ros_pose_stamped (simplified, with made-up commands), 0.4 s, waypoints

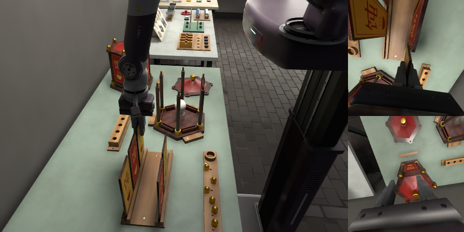R 498 -436 318, 1 0 -100, 3 100 0, 55. L 461 135 145, 0 0 -100, 100 -2 0, 9. Base. Camera 324 734 646, 4 -80 -59, -100 -6 1
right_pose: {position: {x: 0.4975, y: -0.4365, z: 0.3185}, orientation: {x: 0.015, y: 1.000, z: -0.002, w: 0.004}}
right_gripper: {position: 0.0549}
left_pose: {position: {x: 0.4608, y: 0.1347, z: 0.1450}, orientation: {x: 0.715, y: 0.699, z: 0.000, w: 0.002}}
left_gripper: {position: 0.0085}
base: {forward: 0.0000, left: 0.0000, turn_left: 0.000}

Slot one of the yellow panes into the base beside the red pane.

right_pose: {position: {x: 0.4973, y: -0.4366, z: 0.3186}, orientation: {x: 0.015, y: 1.000, z: -0.002, w: 0.004}}
left_pose: {position: {x: 0.4586, y: 0.1331, z: 0.1794}, orientation: {x: 0.719, y: 0.695, z: 0.000, w: 0.001}}
left_gripper: {position: 0.0058}
base: {forward: -0.0001, left: 0.0002, turn_left: 0.000}
